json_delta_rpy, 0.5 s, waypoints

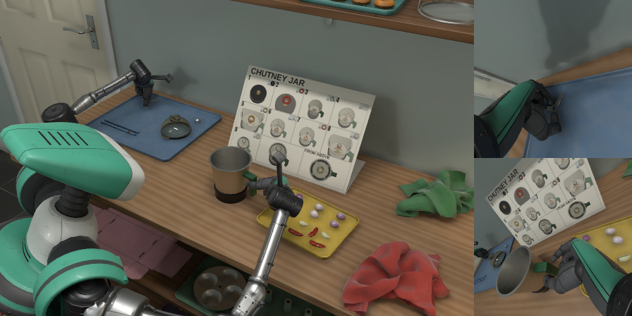R 637 -36 94, -35 85 -41, 93 25 -28, 20, tips 15 23 124, 15 71 125, 7 43 74, -10 40 66, -21 39 59. L 545 708 4, -12 11 -99, -44 -90 -4, 9, tips 17 -30 106, 18 -64 108, 6 -44 74, -10 -40 66, -22 -39 60. Base. Camera 160 -889 878, 36 73 -58, 90 -44 0

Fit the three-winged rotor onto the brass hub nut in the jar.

{"right": {"position": {"x": 0.5, "y": 0.1, "z": -0.1}, "grip": 0.21, "thumb": {"thumb_x": -0.7, "thumb_y": 0.5, "thumb_z": 0.0}, "index": {"index_x": 0.0, "index_y": -0.2, "index_z": 0.0}, "middle": {"middle_x": 0.0, "middle_y": 0.0, "middle_z": -0.7}, "ring": {"ring_x": 0.0, "ring_y": -0.1, "ring_z": 0.0}, "little": {"little_x": 0.3, "little_y": 0.1, "little_z": -0.3}}, "left": {"position": {"x": -0.2, "y": 1.6, "z": -1.8}, "rotation": {"roll": -0.3, "pitch": 0.6, "yaw": 0.6}, "grip": 0.04, "thumb": {"thumb_x": 0.5, "thumb_y": -3.1, "thumb_z": 0.5}, "index": {"index_x": 0.7, "index_y": 5.4, "index_z": -1.0}, "middle": {"middle_x": -0.1, "middle_y": 0.7, "middle_z": -0.3}, "ring": {"ring_x": -0.7, "ring_y": 0.2, "ring_z": 0.0}, "little": {"little_x": 0.6, "little_y": 0.7, "little_z": -0.3}}, "base": {"forward": 0.3, "left": -0.2, "turn_left": 0.0}}
